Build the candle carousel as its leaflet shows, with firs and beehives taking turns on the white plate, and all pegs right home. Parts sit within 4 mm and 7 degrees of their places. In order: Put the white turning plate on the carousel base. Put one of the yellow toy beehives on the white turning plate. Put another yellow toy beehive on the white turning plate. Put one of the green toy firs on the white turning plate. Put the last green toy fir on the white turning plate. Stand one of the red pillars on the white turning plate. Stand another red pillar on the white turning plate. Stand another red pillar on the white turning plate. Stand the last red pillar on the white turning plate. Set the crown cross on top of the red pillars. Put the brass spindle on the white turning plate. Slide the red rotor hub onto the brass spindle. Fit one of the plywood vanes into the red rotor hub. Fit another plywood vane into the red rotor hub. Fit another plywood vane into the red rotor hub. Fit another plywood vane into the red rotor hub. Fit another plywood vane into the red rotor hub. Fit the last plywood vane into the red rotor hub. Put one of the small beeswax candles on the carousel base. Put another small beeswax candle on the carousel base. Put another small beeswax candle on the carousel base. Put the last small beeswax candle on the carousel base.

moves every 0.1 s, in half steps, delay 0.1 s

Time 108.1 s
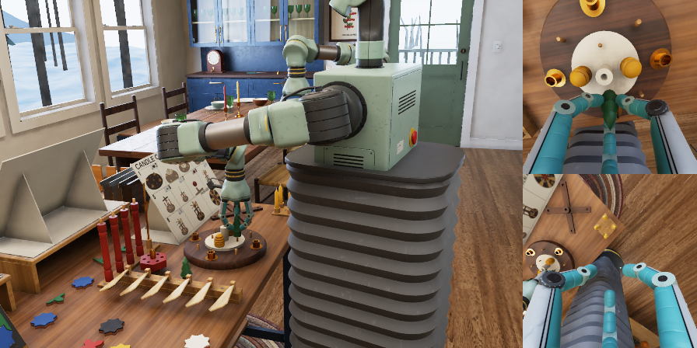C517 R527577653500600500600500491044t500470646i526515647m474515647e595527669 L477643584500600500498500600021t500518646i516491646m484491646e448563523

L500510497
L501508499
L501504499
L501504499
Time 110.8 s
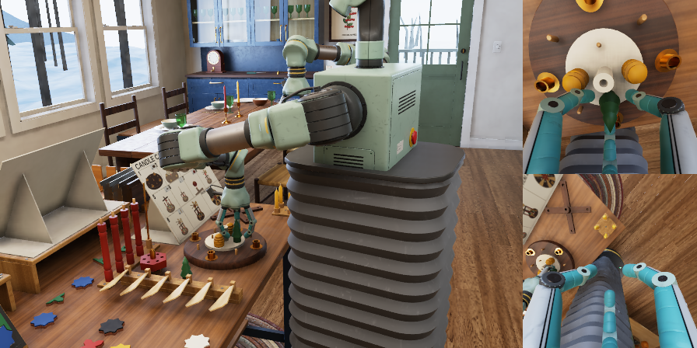C517 R527577653500600500600500491044t500470646i526515647m474515647e595527669 L476648584500600502498498600052t500535647i529483646m471483647e449566522

hold
hold
hold
L500492497
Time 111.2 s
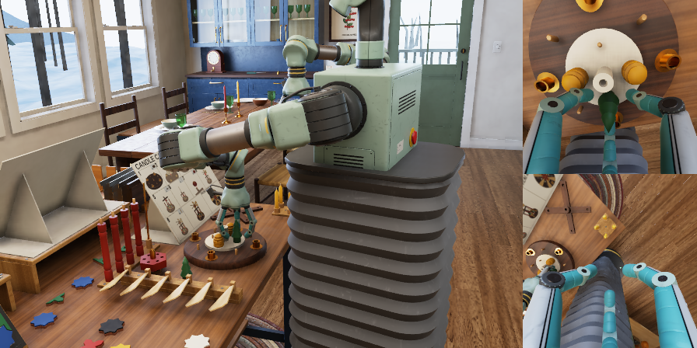C517 R527577653500600500600500491044t500470646i526515647m474515647e595527669 L476648584500600502498498600054t500535647i530482647m470483647e449566522

L500474497
L500452497
L500428497
L495420489500504500500
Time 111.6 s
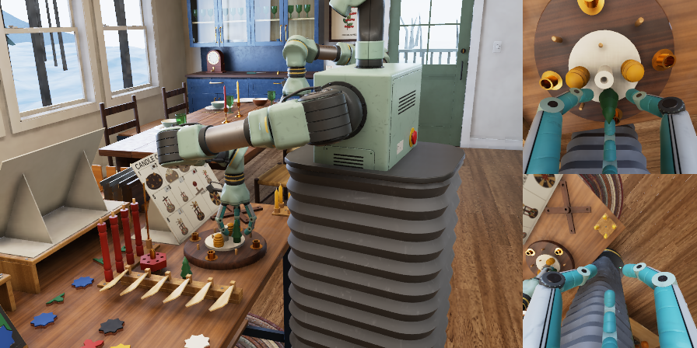C517 R527577653500600500600500491044t500470646i526515647m474515647e595527669 L476644584500600502498498600054t500535647i530482647m470482647e448564522

L477432467499516499500
L456458440499528499500
L437482417499538499500
L424498404500544500500
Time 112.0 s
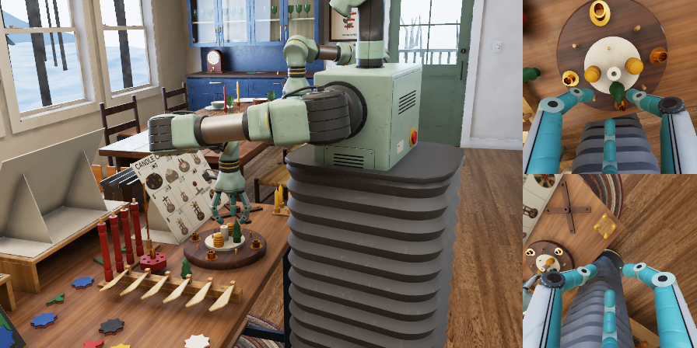C517 R528577653500600500600500491044t500470646i526515647m474515647e595527669 L472634579500600501507499600054t500535647i530482647m470482647e445556518

L419504395499548501500
L416506395499550501500
L419506395499550501500
L420508397497550500500
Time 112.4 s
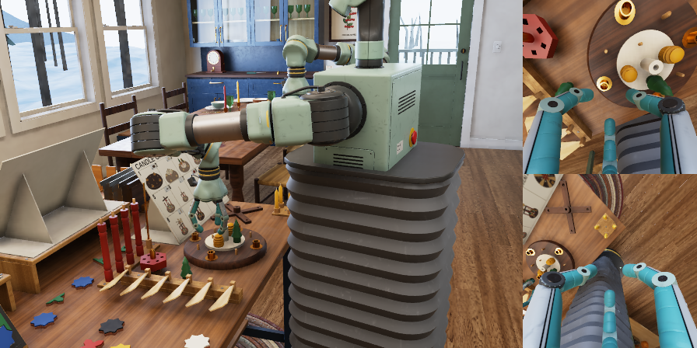C517 R527577653500600500600500491044t500470646i526515647m474515647e595528669 L459635563500600501533499594054t500535647i530482647m470482647e440552501

L423506402499548501500
L431510411499542501500
L445516428500534500500
L460522447500524500500
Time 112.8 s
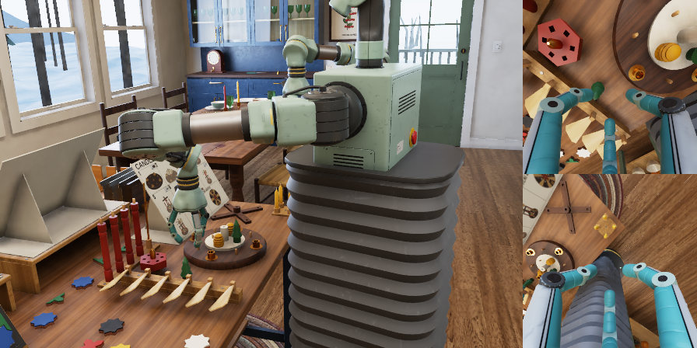C517 R527577653500600500600500491044t500470646i526515647m474515647e595528669 L447637548500600500556500583054t500535647i530482647m470482647e439548486

L477528467500514500500
L489528483
hold
L499508496
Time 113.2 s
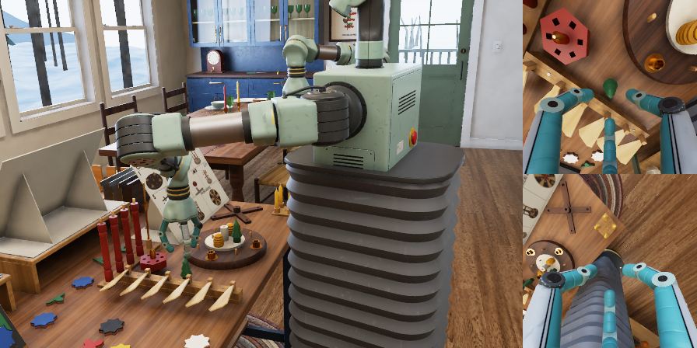C517 R527577653500600500600500491044t500470646i526515647m474515647e595528669 L442641543501600500563499578054t500535647i530482647m470482647e439549480

hold
hold
L504518499t500498500i498501500m501501500
L506536500499502501500t500495500i495503500m504503500
L506558503
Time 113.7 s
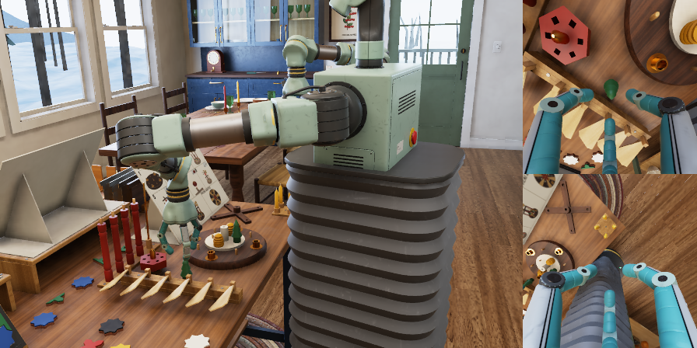C517 R527577653500600500600500491044t500470646i526515647m474515647e595528669 L442642543500600500563500578054t500535647i530482647m470483647e439550480

L504568501t500495500i495503500m504502500
L503564500t500495500i495503500m504502500
L501552499t500495500i495503500m504502500
L500530497t500495500i495503500m504502500
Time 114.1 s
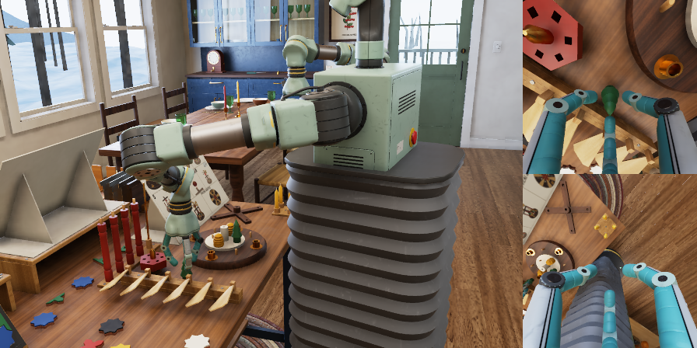C517 R527577653500600500600500491044t500470646i526515647m474515647e595528669 L443653544500600499563501577041t500528646i524486647m474485647e440557483

Lt500495500i495503500m504502500
Lt500495500i495503500m504502500
Lt500495500i495503500m504502500
Lt500495500i495503499m504503500
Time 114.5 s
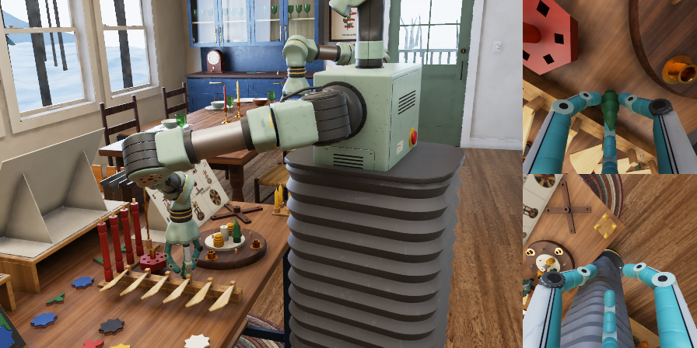C517 R527577653500600500600500491044t500470646i526515647m474515647e595528669 L443657543500600499563500577029t500522646i518489647m479488647e440560484

Lt500495500i495503499m504503500
Lt500499500i499501500m501500500
Lt500496498i494504497m506503497
Lt500492496i488507494m511506494
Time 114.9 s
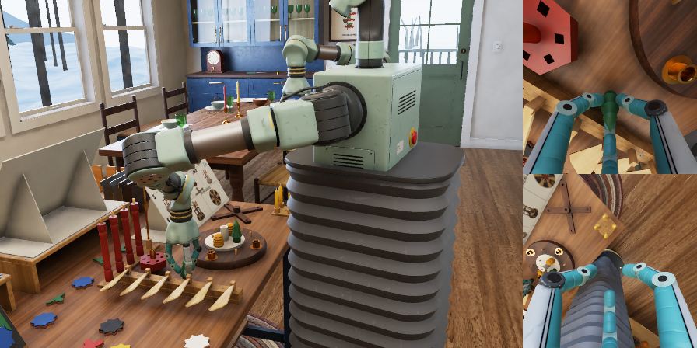C517 R527577653500600500600500491044t500470646i526515647m474515647e595528669 L443657544500600499563500577023t500519647i516491647m481489647e440560484

Lt500489494i485509491m514508492
Li486508492m513508493
Lt500490495
hold
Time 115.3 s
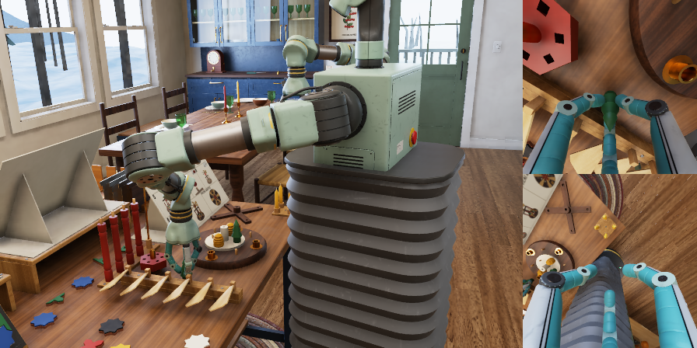C517 R527577653500600500600500491044t500470646i526515647m474515647e595528669 L443657543500600499563501577020t500518646i515492646m483490646e440560484

hold
L503496500
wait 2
L501488499
L503476500
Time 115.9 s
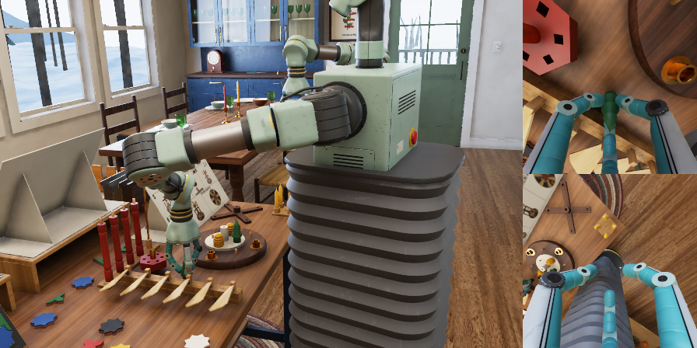C517 R527577653500600500600500491044t500470646i526515647m474515647e595528669 L443656544500600499563501577020t500518646i515492646m483490646e440560484

L504460507
L508448520
L516446551
L525452581
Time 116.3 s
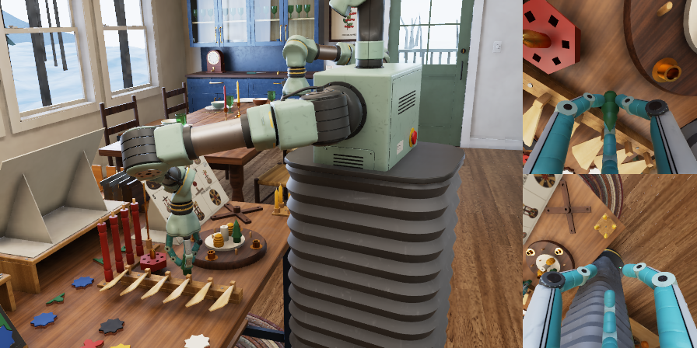C517 R527577653500600500600500491044t500470646i526515647m474515647e595528669 L443651546500600499563501577020t500518646i515492646m483490646e440557484

L533458610
L537464622
L539464627
L539464627
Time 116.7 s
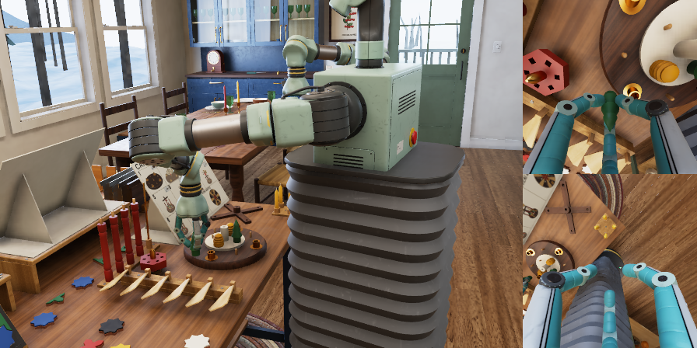C517 R527577653500600500600500491044t500470646i526515647m474515647e595528669 L448644563500600499563501577020t500518646i515492646m483490646e440554497

L537464620
L536468612503500500500
L531480595
L527492580
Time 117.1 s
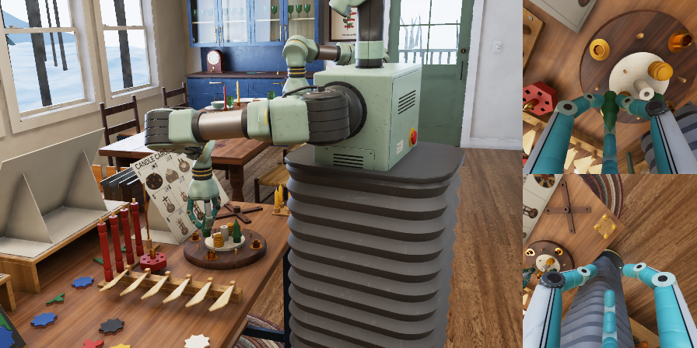C517 R527577653500600500600500491044t500470646i526515647m474515647e595528669 L454639582500600499563501577020t500518646i515492646m483490646e444553516

L517510553
L511520528
L504520510
hold
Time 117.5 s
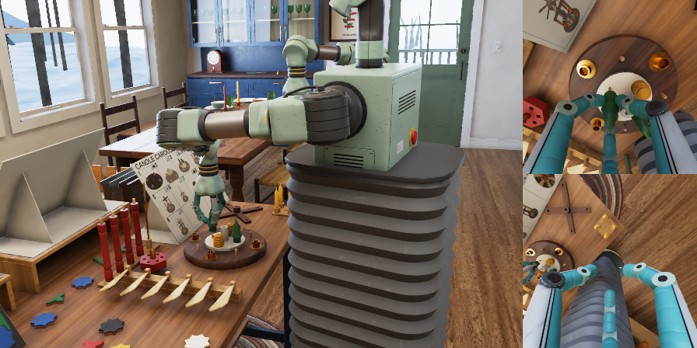C517 R527577653500600500600500491044t500470646i526515647m474515647e595527669 L457641591500600500563500578020t500518646i515492646m483490646e448555526

hold
L501498496
Lm512508494
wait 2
L500500497
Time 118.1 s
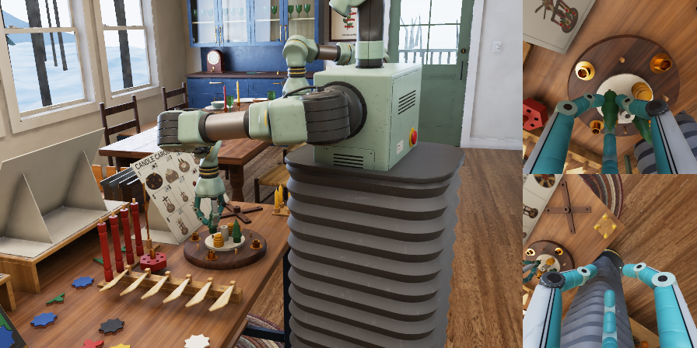C517 R527577653500600500600500491044t500470646i526515647m474515647e595527669 L457642591500600500563500577020t500518646i515492646m483490646e449556526

L499504499
L497508500500500503500
L500510500
L501510499
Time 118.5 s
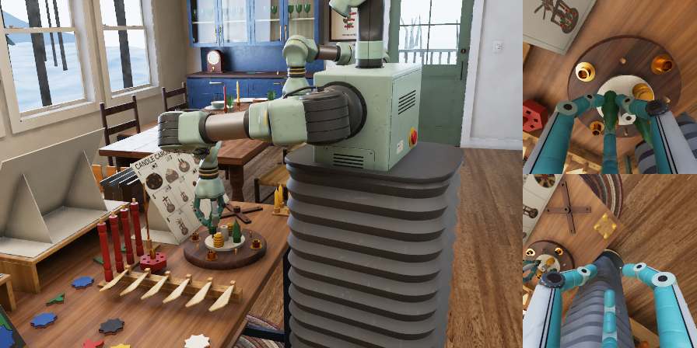C517 R527577653500600500600500491044t500470646i526515647m474515647e595527669 L456643592499600500563500577020t500518646i515492646m483490646e449556527

L500508497
L500506497500498500500
hold
L501504496500496500500
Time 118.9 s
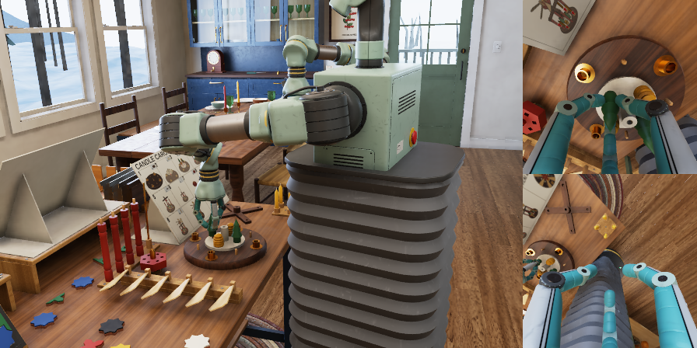C517 R527577653500600500600500491044t500470646i526515647m474515647e595527669 L456645592499600500563501578020t500518646i515492646m483490646e449557527

L500506494500494500500
L500510494500494500500
L500510494500494500500
L500510494
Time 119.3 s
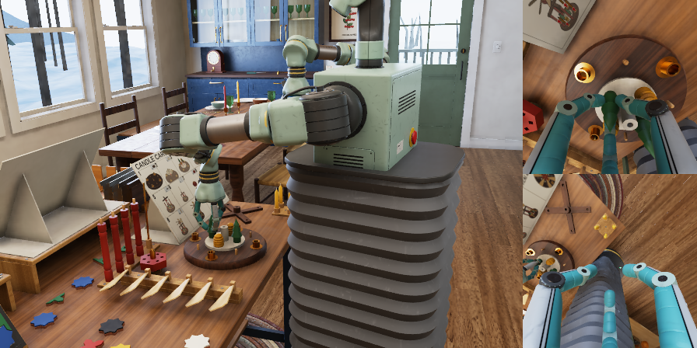C517 R527577653500600500600500491044t500470646i526515647m474515647e595527669 L456646592499600500561501579020t500518646i515492646m483490646e449558527

L501504496500496500500
hold
L501498496
hold
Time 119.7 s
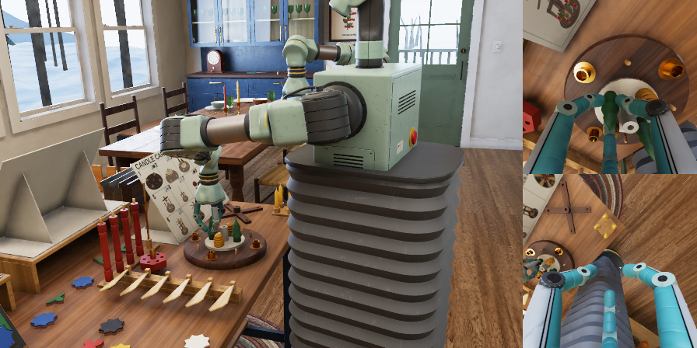C517 R527577653500600500600500491044t500470646i526515647m474515647e595527669 L456647591499600499559501581020t500518646i515492646m483490646e450559527

hold
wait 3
L501498496
hold
hold
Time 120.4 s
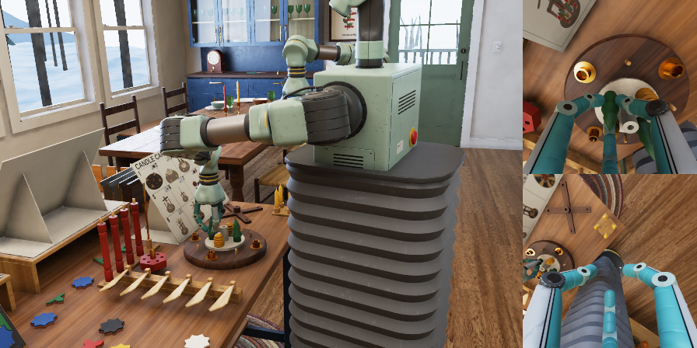C517 R527577653500600500600500491044t500470646i526515647m474515647e595527669 L456648591499600499559501581020t500518646i515492646m483490646e450559527

Lt500495498i493504497m506504498
Lt500500501i499500500m501500500
Lt500502500i501499500m499499500
Lt500503500i502499500m498499500
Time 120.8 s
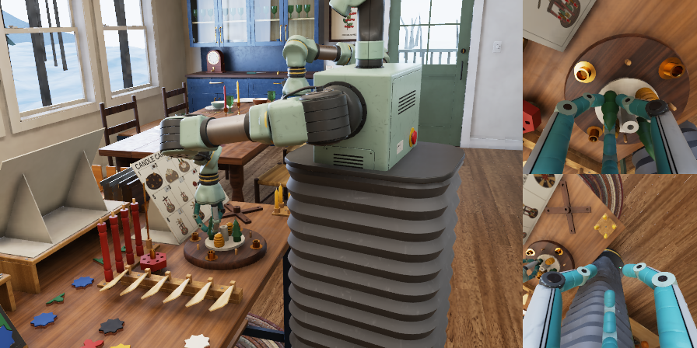C517 R527577653500600500600500491044t500470646i526515647m474515647e595527669 L456647591499600499559501581023t500519647i516491647m482490646e450559527

Lt500504499i503498499m497498499
Lt500508500i509495500m493496500
L500498497t500510500i511494500m491495500
Lm494497500
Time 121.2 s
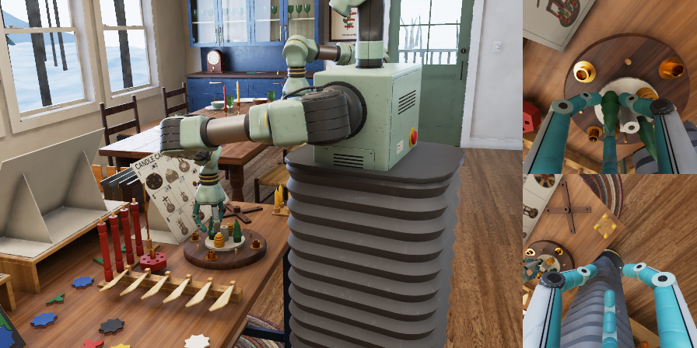C517 R527577653500600500600500491044t500470646i526515647m474515647e595528669 L456648591499600499559501581035t500525646i521488647m478487646e450559527

Lm496498500
Lt500502500
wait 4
L501488496
L501470496
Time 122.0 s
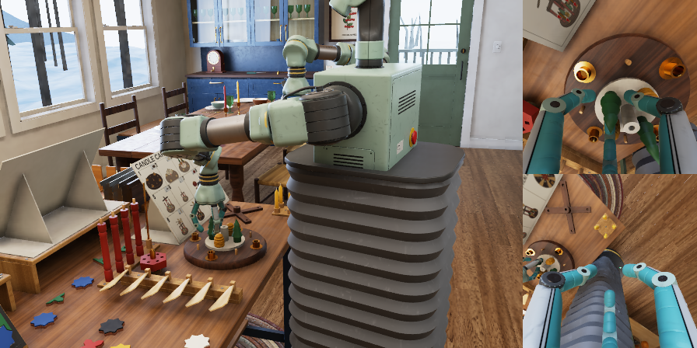C517 R527577653500600500600500491044t500470646i526515647m474515647e595527669 L456648591499600499559501581048t500532646i528484647m472484646e450560527

L501446496
L501422499
L496406493
L486394486
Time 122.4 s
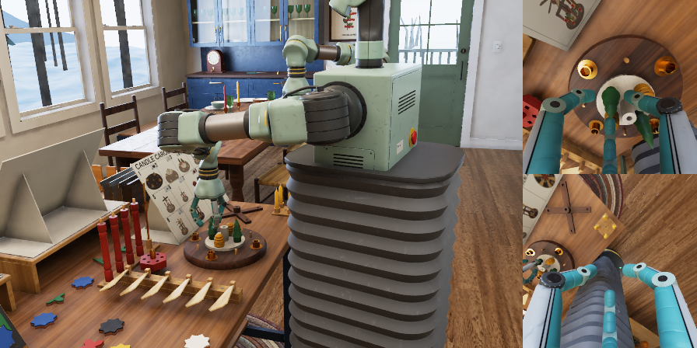C517 R527577653500600500600500491044t500470646i526515647m474515647e595527669 L456641591499600500559501581048t500532646i528484647m472484646e448555526

L464398468500502500500
L437414449500506500500
L415436432501510499500
L401454420501512499500
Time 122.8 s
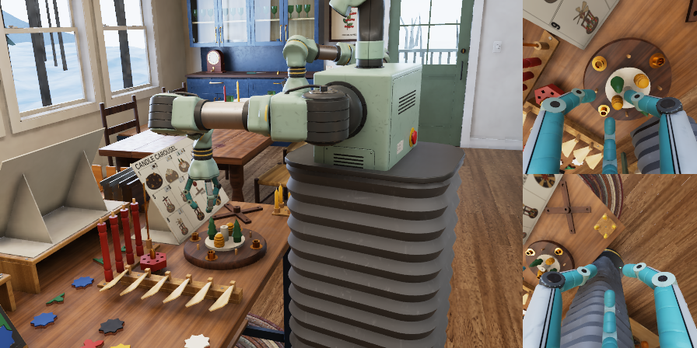C517 R527577653500600500600500491044t500470646i526515647m474515647e595527669 L451626588499600500560501580048t500532646i528484647m472484646e445544521

L394464416501512499500
L393468415500510500500
L393468417500510500500
L394468416500510500500
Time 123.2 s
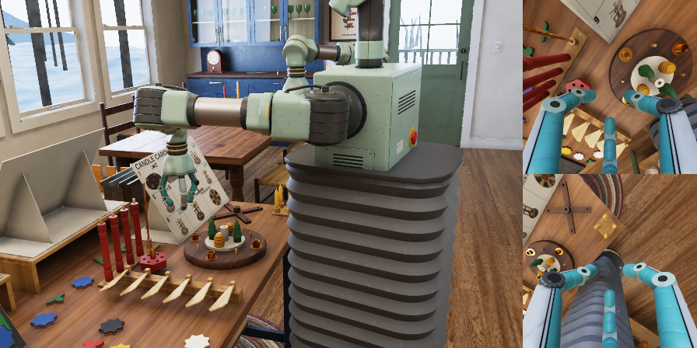C517 R527577653500600500600500491044t500470646i526515647m474515647e595528669 L435619575499600501565500576048t500532646i528484647m472484646e441539507

L393468417500510500500
L393468415500510500500
L393470415499510501500
L393468415499510501500
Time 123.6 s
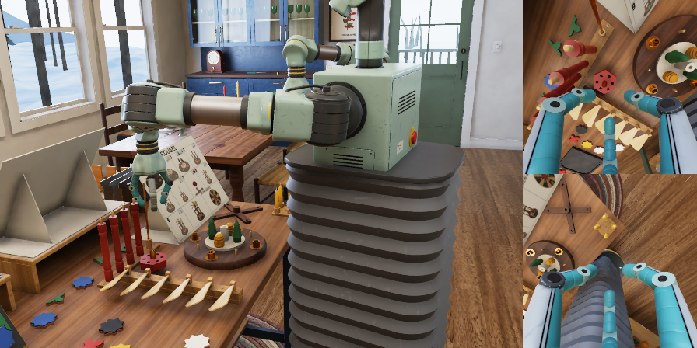C517 R527577653500600500600500491044t500470646i526515647m474515647e595528669 L417615563500600501569500572048t500532646i528484647m472484646e439536497

L397470419500510500500
L402470422500510500500
L415478432500508500500
L429488441500508500500
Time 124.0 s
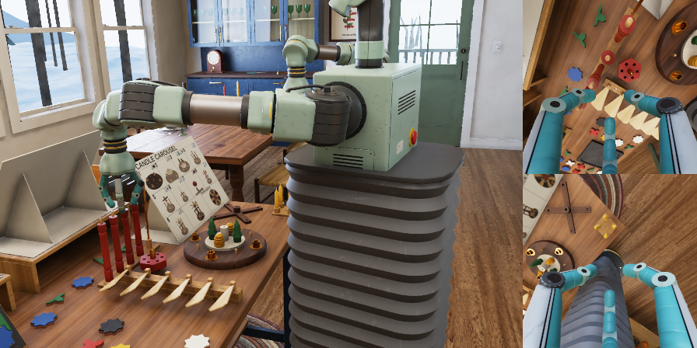C517 R527577653500600500600500491044t500470646i526515647m474515647e595528669 L400610550500600500573499568048t500532646i528484647m472484646e439534492

L449504455
L469518471
L485522484
hold
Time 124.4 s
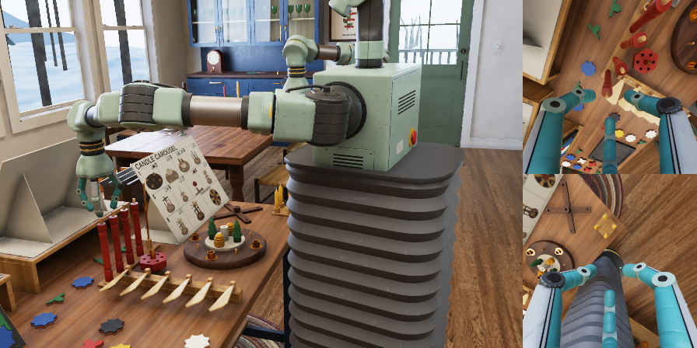C517 R527577653500600500600500491044t500470646i526515647m474515647e595528669 L390610542501600501575499566048t500532646i528484647m472484646e439536493

hold
hold
hold
hold
hold
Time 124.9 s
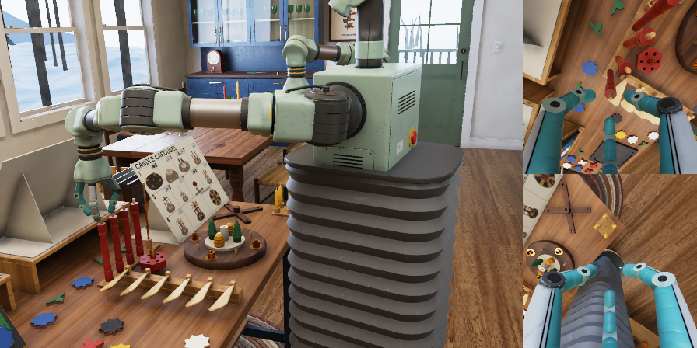C517 R527577653500600500600500491044t500470646i526515647m474515647e595528669 L389612542500600500575499566048t500532646i528484647m472484646e439537493

L504498499
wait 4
L503510500499500501500t500496501i495502500m503502501
L503524503
L504540504t500495500i495503500m504502500
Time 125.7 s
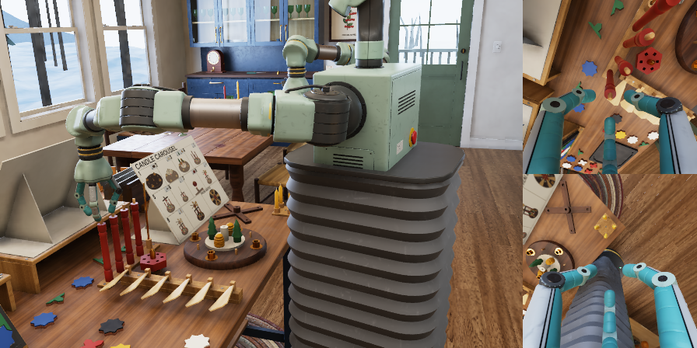C517 R527577653500600500600500491044t500470646i526515647m474515647e595528669 L389612542500600500575500566047t500531647i527484647m473484646e439537493

L503546503t500494500i495503500m505503500
L503542500t500494500i495503500m505503500
L503534497t500494500i495503500m505503500
L503520497t500494500i495503500m505503500
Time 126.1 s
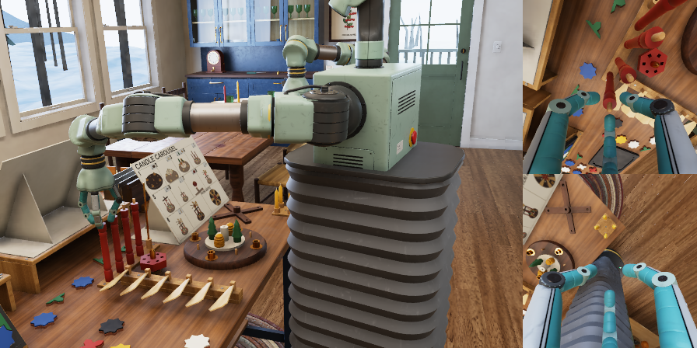C517 R527577653500600500600500491044t500470646i526515647m474515647e595528669 L389619543500600500575500566033t500524647i521488647m478487647e439542495

Lt500494500i495503500m505503500
Lt500494500i495503500m505503500
Lt500494500i495503500m505503500
Lt500498499i498501499m502501499
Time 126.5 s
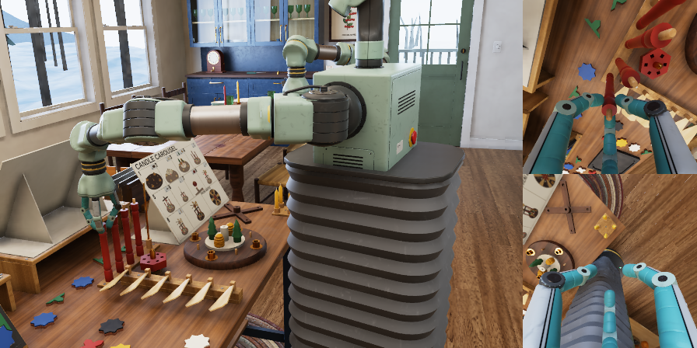C517 R527577653500600500600500491044t500470646i526515647m474515647e595528669 L389622543500600500575500566021t500517647i516491647m483490647e439544495

Lt500494497i492505496m508504496
Lt500490494i486508492m514508492
Lt500487493i483510490m517510490
hold
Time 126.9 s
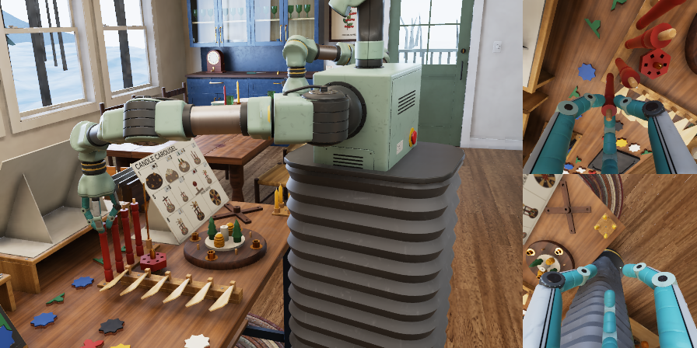C517 R527577653500600500600500491044t500470646i526515647m474515647e595528669 L389622543500600500575500566017t500515646i514492647m484491647e439544495

hold
L503486497
L503476497i484508490
L503462497
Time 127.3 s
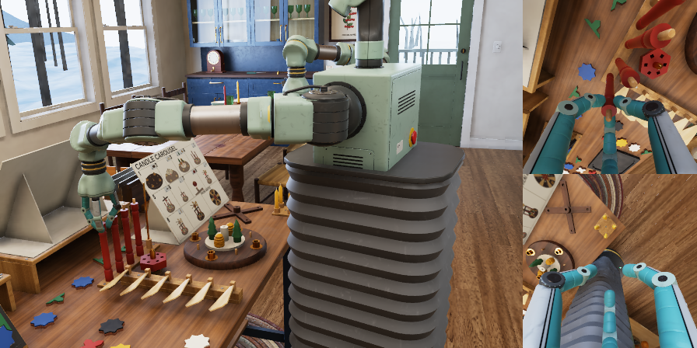C517 R527577653500600500600500491044t500470646i526515647m474515647e595528669 L389622543500600500575500566016t500514646i514492646m485491646e439544495

L503452497
L507436499
L514420503
L536408515
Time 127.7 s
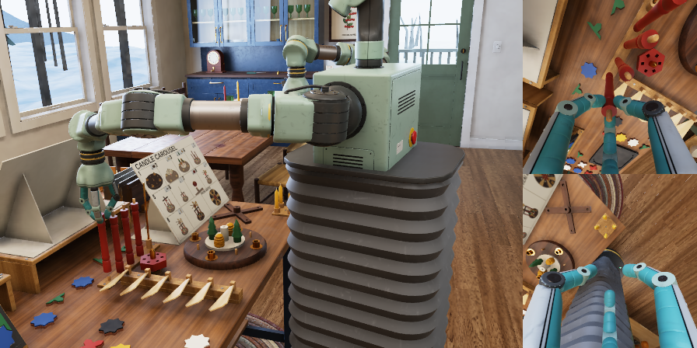C517 R527577653500600500600500491044t500470646i526515647m474515647e595528669 L390614543500600500575500566016t500514646i514492646m485491646e439539494

L560406531
L590424547
L611450560
L622472566
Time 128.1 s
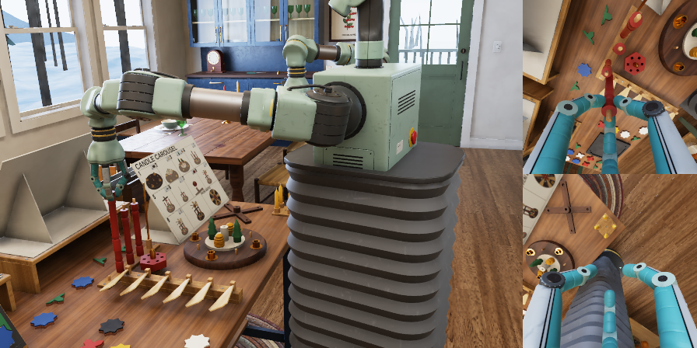C517 R527577653500600500600500491044t500470646i526515647m474515647e595528669 L399601549499600500575501566016t500514646i514492646m485491646e439529491

L626486570
L626492570
L629492570
L629492570i484507491
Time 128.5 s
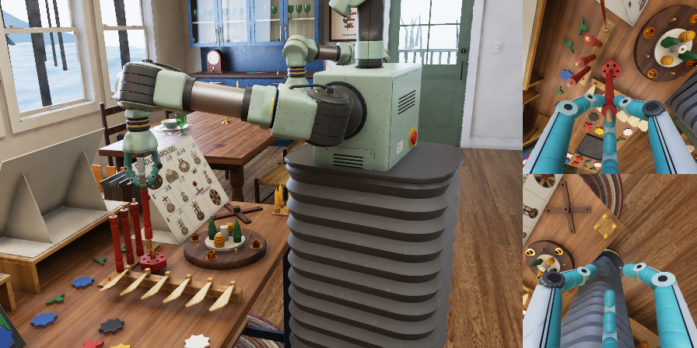C517 R527577653500600500600500491044t500470646i526515647m474515647e595528669 L419598560499600499575501566016t500514646i514492646m485491646e440525493

L630492569
L629492570
L627494569
L627494569
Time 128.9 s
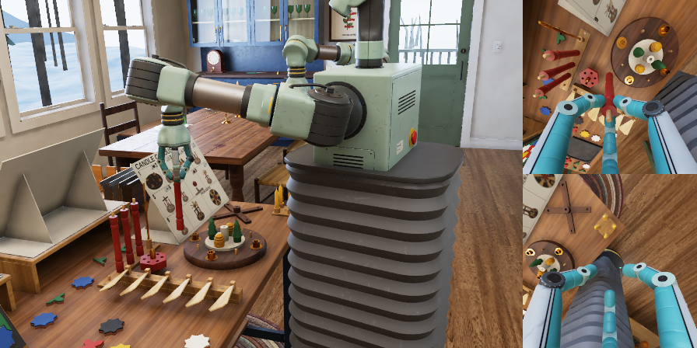C517 R527577653500600500600500491044t500470646i526515647m474515647e595528669 L439597571499600499575501566016t500514646i514492646m484491646e442523501

L627494569
L627494569
L627492569
L627496569
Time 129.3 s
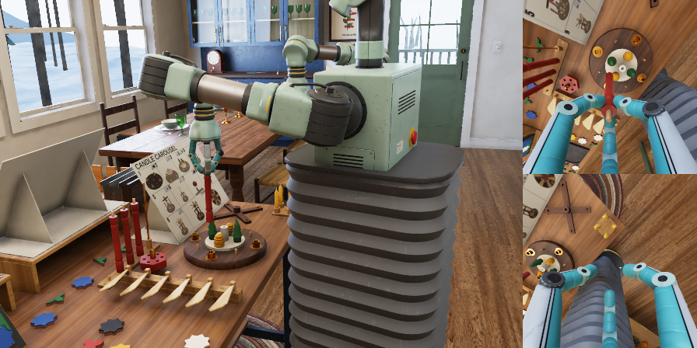C517 R527577653500600500600500491044t500470646i526515647m474515647e595528669 L459597583499600499575501566016t500514646i514492646m484491646e445523514

L626502567
L615522562
L598542553
L571562537501500499500
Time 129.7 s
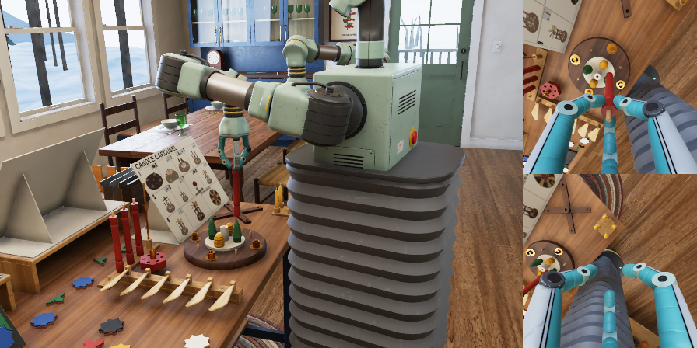C517 R527577653500600500600500491044t500470646i526515647m474515647e595527669 L479598594499600499575501566016t500514646i514492646m484491646e451523529

L545570521
L522562509
L510548502m518509490
L503530497
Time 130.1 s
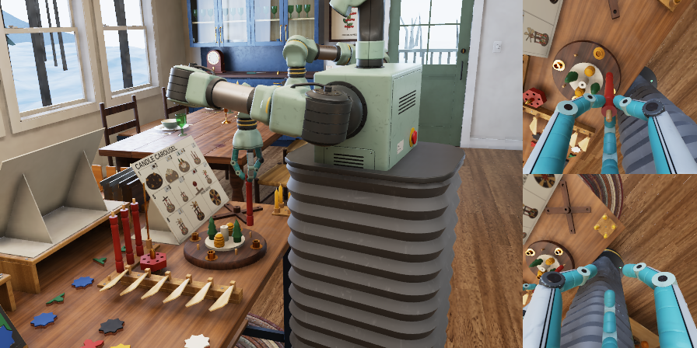C517 R527577653500600500600500491044t500470646i526515647m474515647e595527669 L487609598500600499575501566016t500514646i514492646m484491646e455531537

hold
hold
hold
hold
Lt500489495i483506491m517510490
